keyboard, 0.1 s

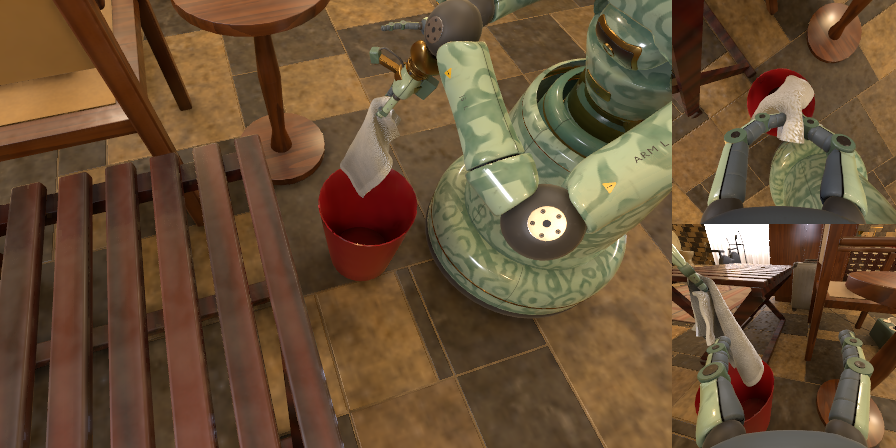R 121 463 634, -88 7 -48, -48 -9 87, 83, tips 0 -50 96, 0 49 97. L 75 451 458, -39 91 16, 37 0 93, 1, tips 0 10 94, 0 -2 91. Camera 996, 1 88 48, 100 -1 0

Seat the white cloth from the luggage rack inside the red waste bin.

L> x1
